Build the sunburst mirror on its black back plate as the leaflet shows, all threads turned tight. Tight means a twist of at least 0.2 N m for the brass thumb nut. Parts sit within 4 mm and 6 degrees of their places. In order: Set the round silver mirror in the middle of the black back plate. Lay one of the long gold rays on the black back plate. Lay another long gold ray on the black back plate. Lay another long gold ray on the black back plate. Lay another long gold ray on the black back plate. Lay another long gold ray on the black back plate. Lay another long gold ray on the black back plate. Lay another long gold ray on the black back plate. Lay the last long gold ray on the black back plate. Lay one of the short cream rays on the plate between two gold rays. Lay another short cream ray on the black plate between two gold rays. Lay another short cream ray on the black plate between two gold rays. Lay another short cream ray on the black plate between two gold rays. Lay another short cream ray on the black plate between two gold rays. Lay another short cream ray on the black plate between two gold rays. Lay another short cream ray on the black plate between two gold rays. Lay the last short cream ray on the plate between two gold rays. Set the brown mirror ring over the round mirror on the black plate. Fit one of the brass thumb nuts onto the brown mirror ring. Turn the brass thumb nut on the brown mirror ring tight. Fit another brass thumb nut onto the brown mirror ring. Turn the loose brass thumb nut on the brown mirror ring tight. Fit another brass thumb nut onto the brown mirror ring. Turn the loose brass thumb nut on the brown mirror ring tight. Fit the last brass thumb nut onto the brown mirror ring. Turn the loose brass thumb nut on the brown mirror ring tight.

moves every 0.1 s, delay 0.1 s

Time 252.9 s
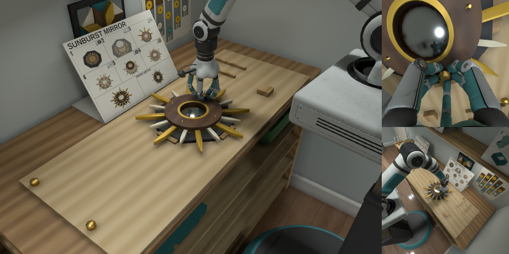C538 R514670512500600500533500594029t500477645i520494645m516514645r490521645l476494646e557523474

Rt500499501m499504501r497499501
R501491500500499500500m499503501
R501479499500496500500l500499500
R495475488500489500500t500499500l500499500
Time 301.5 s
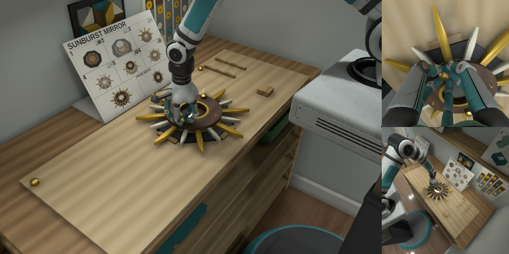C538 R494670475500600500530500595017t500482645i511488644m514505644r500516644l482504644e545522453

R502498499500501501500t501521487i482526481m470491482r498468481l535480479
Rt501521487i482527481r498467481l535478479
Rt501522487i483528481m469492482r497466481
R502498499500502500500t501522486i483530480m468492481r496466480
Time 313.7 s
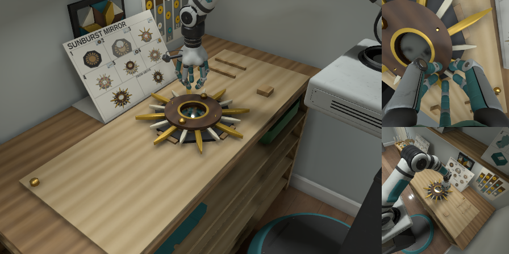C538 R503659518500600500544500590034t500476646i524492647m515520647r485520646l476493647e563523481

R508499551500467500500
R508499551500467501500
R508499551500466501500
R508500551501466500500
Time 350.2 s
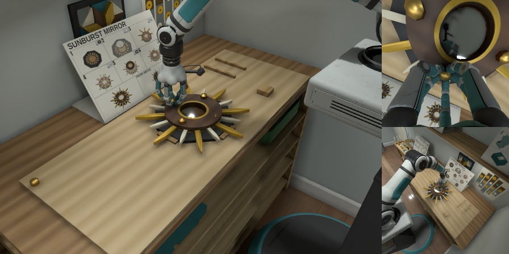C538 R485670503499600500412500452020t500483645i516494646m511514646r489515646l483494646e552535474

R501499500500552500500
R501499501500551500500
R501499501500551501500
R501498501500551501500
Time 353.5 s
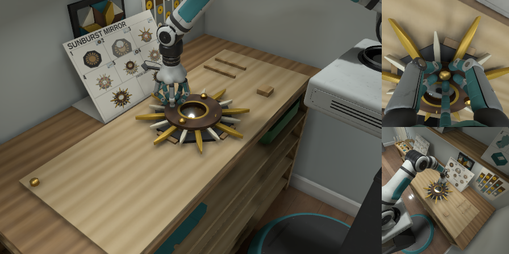C538 R485670503500600500591500542037t500473646i525492646m516521646r485521646l473492646e552535474

R501498500500449500500r499500500
R501498500500449500500l501500500
R502499500500450500500
R502499500500450500500
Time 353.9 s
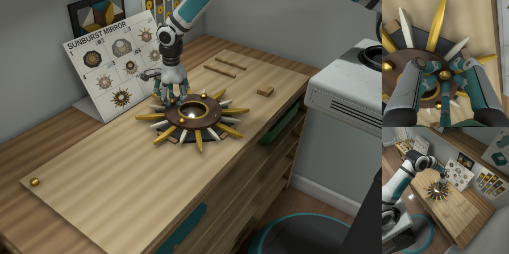C538 R485670503500600501545500589039t500473646i526491646m516522647r484522646l473491646e552535473

R501499500500449500500
R501499500500449500500
R501499500500449500500
R501498500500449500500
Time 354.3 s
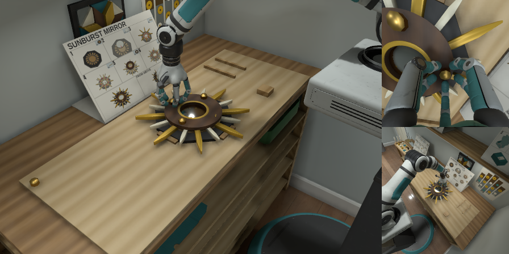C538 R485670503500600500460499592039t500473646i526491646m516522647r484522646l473491646e552535474

R501498500500449500500
R502499500500450500500
R502499500500450500500
R501499500500449500500
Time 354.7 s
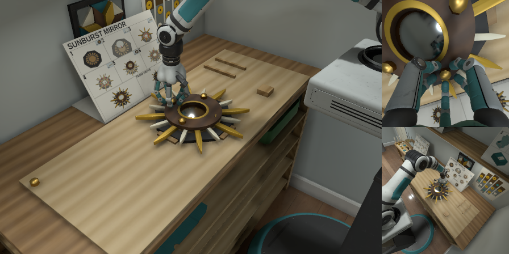C538 R485670503499600500407499538039t500473646i526491646m516522647r484522646l473491646e552535474

R501499500501449500500
R501499500501449500500
R501498500500449500500
R502498500500450500500
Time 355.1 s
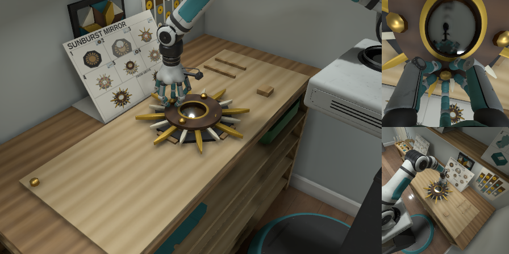C538 R485670503500600500404500471039t500473646i526491646m516522647r484522646l473491646e552535474

R502499500500450500500
R501499500500449500500
R501499500500449500500
R501498500501449500500
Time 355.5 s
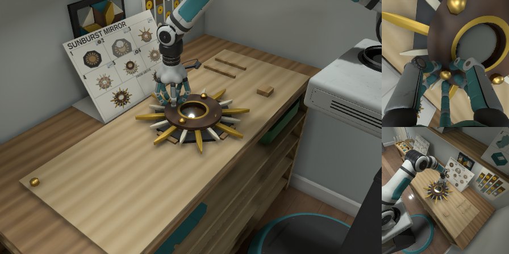C538 R485669503500600500452500412039t500473646i526491646m516522647r484522646l473491646e552535474

R501498500501449500500
R502499500500450500500
R502499500500450500500
R501499500500449500500
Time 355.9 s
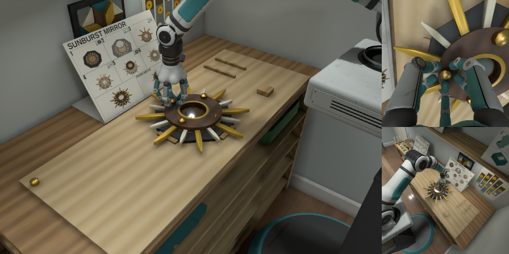C538 R485669503500600500536500407039t500473646i526491646m516522647r484522646l473491646e552535474

R501498500500459500500
R502499500500479500500
hold
R501499500
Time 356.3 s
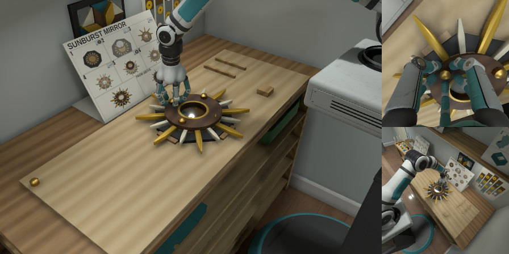C538 R485669503500600500581500441039t500473646i526491646m516522647r484522646l473491646e552535473

hold
Rt500502500i498501500m498498500r502498500l502501500
Rt500504500i496502500m497496500r503497500l504501500
R502499500500501501500t500504501m497496500r503497500l504501500
Rt500504501i496502500m497496500r502496500l504501500
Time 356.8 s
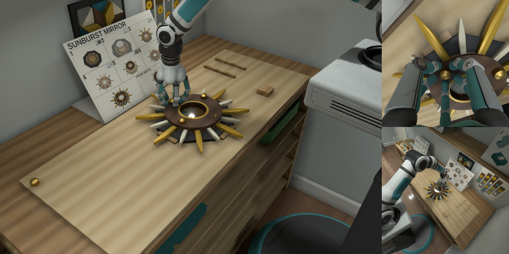C538 R485669503500600500581500441035t500475646i524492646m515520647r485520646l475492646e552535473

R501498500500501500500t500504500i496501500m497496500r502496500l504501500
R501499500500502500500t500505500i496501500m497496500r502496500l504502500
R501499500500506500500t500505500i495501500m497496500r503496500l504502500
R501499500500512500500t500505500i495501500m496495500r501500500l505502500
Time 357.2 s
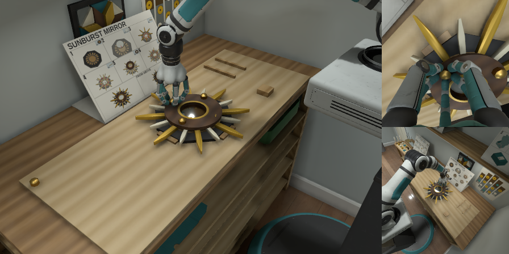C538 R485669503500600500580501440025t500480647i520494647m512516647r488516647l479493647e552535473

R501500500500521500500t500501499i499500500m499498499r501499499l501500500
R502500500500534500500t500509495i489504493m491489492r507489493l511503494
R502500500500544500500t500517490i478508485m484479483r514479485l522506486
R501500500500548501500t500523485i470511478m480473476r519473478l530509478
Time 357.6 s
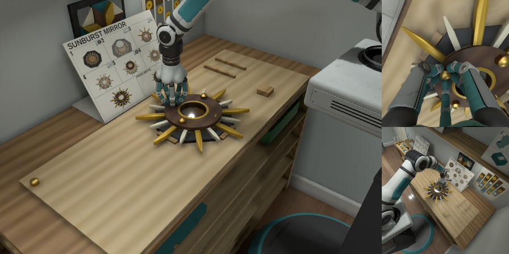C538 R485669503500600501555501417022t500482647i517494647m511514647r489516646l481495647e552535474

R501500500500549501500i472510479m481474477
R501499500499550500500
R501499500499550500500m480476478r517474479l529508479
R501499500500550500500
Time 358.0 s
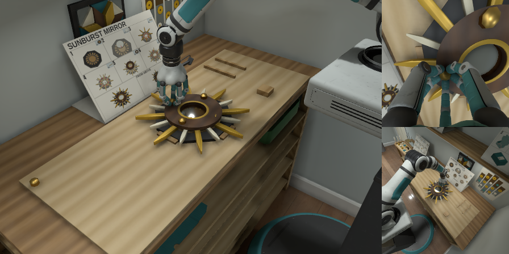C538 R485670503500600500494500400018t500483646i516494646m511513646r490515646l483495646e552535474

R501499500500550500500
R501499500500550501500
R501499500500550501500
R501499501500550500500
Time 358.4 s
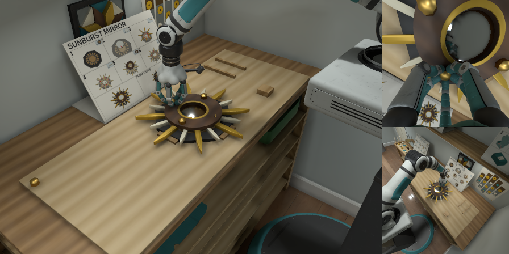C538 R485670503500600500420500439018t500483646i516494646m511513646r490515646l483495646e552535474

R501499501500550500500
R501499501500550500500i472511479l529507480
R501499501500550500500
R501499501500551500500
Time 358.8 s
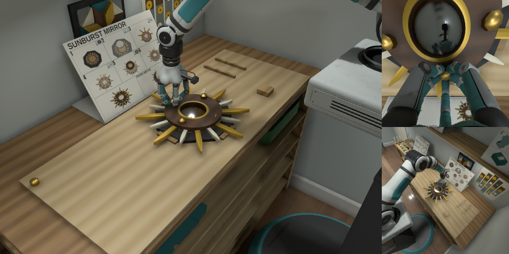C538 R485670503500600500401500511018t500483646i516494646m511513646r490515646l483495646e552535474

R501499500500551500500m477478478r515474479l529505480
R501499500500550500500i472512479r513473480l528503481
R501499500501549501500i473514479m474481478r510471480l529499481
R501499500501546501500
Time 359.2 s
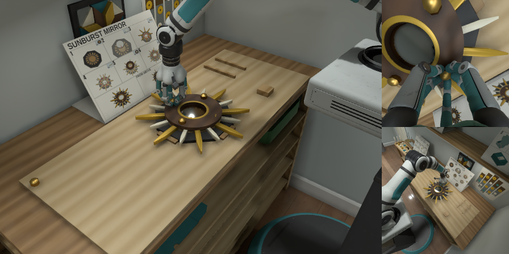C538 R485670503500600500429500570019t500483646i516492646m514510646r494516645l483499645e552536474

R500499500500540500500i474517478m471483477r509470479l530498480
R500499501500531500500
R501499501500521501500t501521486i475518479m469484478r509469478l530497480
R501499501500511501500
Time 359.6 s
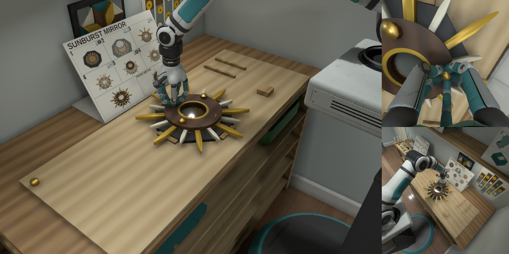C538 R485670503500600500488500599019t500483646i515491645m515509646r494516646l483498645e552536474

Rt501522487i476519480m468485478r508469479l531495480
Rt501522487i477520480m468486478r507468479l531493480
Rt501522486i477521480m468487478l532492479
Rt501513493i486512490m482489488r505481489l519497489
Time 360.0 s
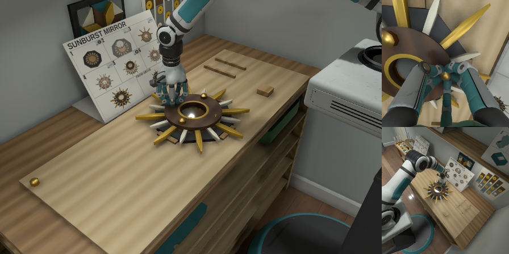C538 R485670503500600500496500600019t500483646i514491645m515509645r494516646l483498645e552535474

Rt500501499i499501499m498499499r501498499l502500499
Rt500499500i501500500m501500500r500501500l498506500
R502499501501501500500i501500500l499503500
Rt500500499i501501500m500501500r499500500l499503500
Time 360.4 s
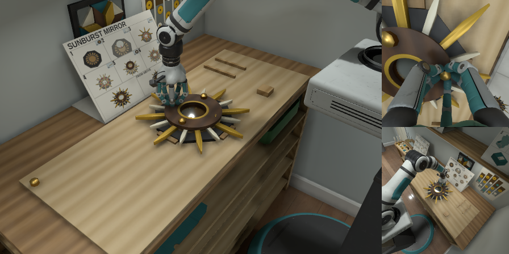C538 R485670503500600500497500600022t500481646i515490646m516509646r494518646l482494646e552535474

Rt500499499l499503499
Rt500496500i504500500m501504500r497503500l495503499
Rt500495500i507501500m501509500r494503500l494501499
Rt500495500i507502500m500510500r493502500l495498500
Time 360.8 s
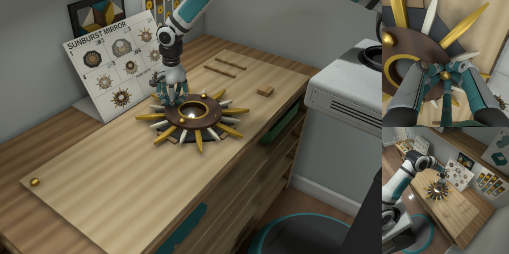C538 R485670503500600501498499600025t500479646i517490646m517510646r493519646l480496646e552535474

Rt500496501i504502501m499507501r495500501l498496501
Rm498503501l500497501
Rt500498501i501501501m499502501r498500501l499497501
R501495499t500503499i496502498m496496498r502496498l504500498
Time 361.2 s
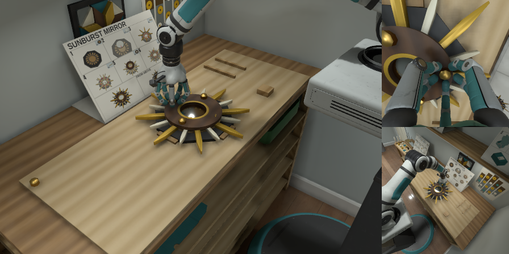C538 R485670503500600501498499600035t500474646i523492646m516520647r486520646l476493646e552535474

R501487500t500507497i491503496m494492495r505492496l509502496
R500481497t500501500i501500500m500501500r499501500l500500501
R497481491l497499502
R496486489
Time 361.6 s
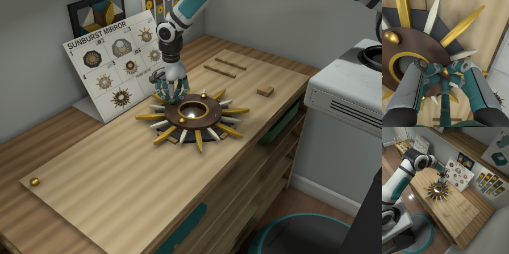C538 R485665502500600501498499600025t500479645i518494644m512516644r489516644l481494644e553532473

R499493494m501502501
hold
R501499500
hold
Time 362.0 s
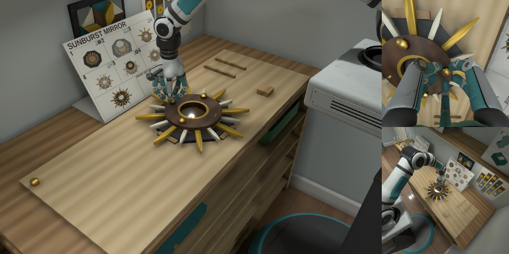C538 R484662500500600501498499600034t500476646i523493646m514520646r485520646l477492646e554530471

B500501500
B499506500
B499513500
B498521500
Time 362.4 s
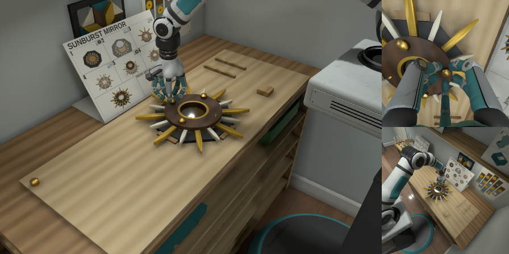C538 R483662498500600500498500600034t500476646i523493646m514520646r485520646l477492646e553530470

B497528500
B496535500
B496540500
B496545500
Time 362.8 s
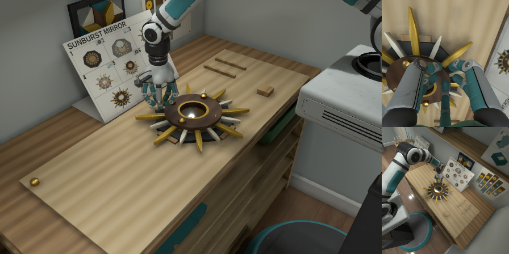C538 R474662488500600500498500600034t500476646i523493646m514520646r485520646l477492646e546530460

B495550500
B494554500
B494556500
B494558500
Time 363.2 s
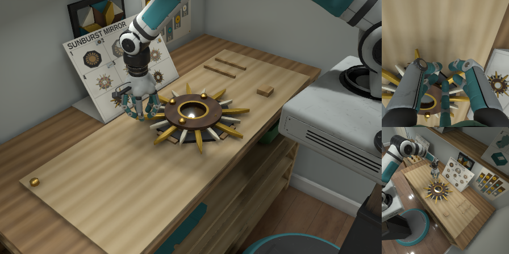C538 R462662472500600500498500600034t500476646i523493646m514520646r485520646l477492646e532530443

B494559500
B494559500
B494559500
B495557500
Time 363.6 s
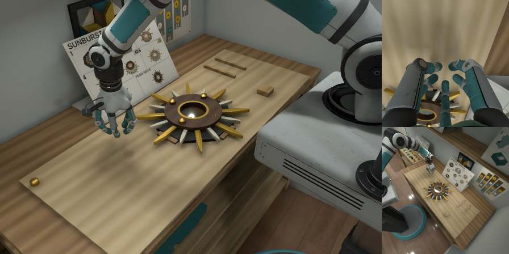C538 R444662449500600501498499600034t500476646i523493646m514520646r485520646l477492646e516530423

B495554500
B495551500
B495547500
B496542500
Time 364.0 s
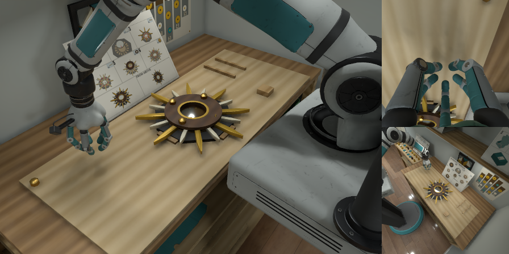C538 R429662431500600501498499600034t500476646i523493646m514520646r485520646l477492646e501530404

B496536500
B497529500
B498522500
B498515500
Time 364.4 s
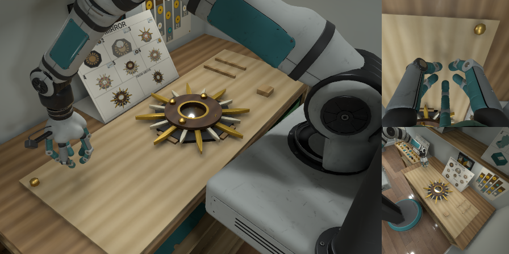C538 R420662419500600501498499600034t500476646i523493646m514520646r485520646l477492646e491530391

B499508500
hold
hold
hold
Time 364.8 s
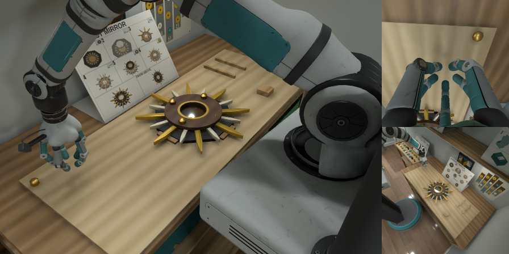C538 R418662417500600501498499600034t500476646i523493646m514520646r485520646l477492646e488530388

hold
hold
hold
hold
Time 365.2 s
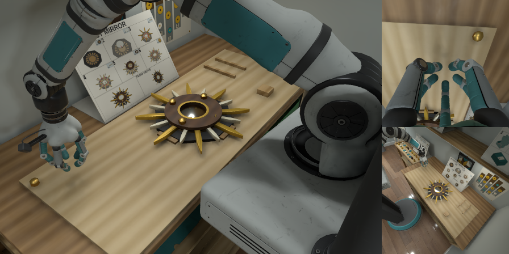C538 R418662416500600501498499600034t500476646i523493646m514520646r485520646l477492646e488530388

R491494499500492500500
R478490498500484500500
R464492497500476500500
R455498496500471500500
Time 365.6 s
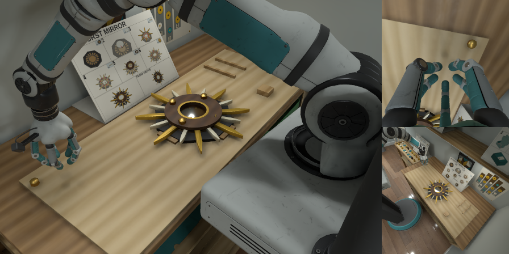C538 R411660416500600501481499598034t500476646i523493646m514520646r485520646l477492646e487532387

R456507496500470500500
R461516497500471500500
R473522498500475501500
R486524499500480501500
